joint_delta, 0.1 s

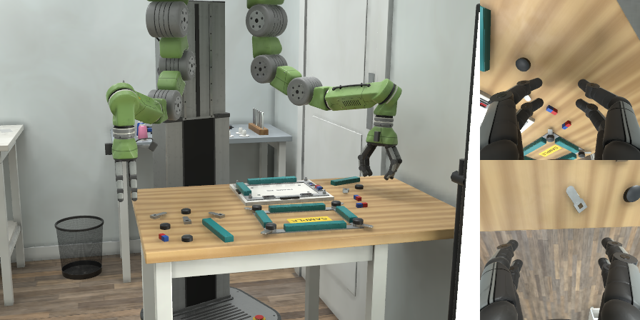R joints 50 -28 62 71 130 134 103, 307 -463 74, 0 0 -100, 92 -38 -1, 126, tips 18 -74 147, 18 74 147, -18 74 147, -18 -74 147. L joints 14 5 49 45 49 -122 -133, 553 287 67, 3 -12 -99, 95 32 -1, 55, tips 19 35 147, 18 -36 147, -18 -36 146, -18 35 147. Torso joints 759. Base. Camera 1862 -1165 509, -80 56 -20, 57 82 0

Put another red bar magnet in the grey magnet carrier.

R501500500500500500500500m500500500 L427528494464450573712501t500500500i500499500m500499500r500501500 B500500500
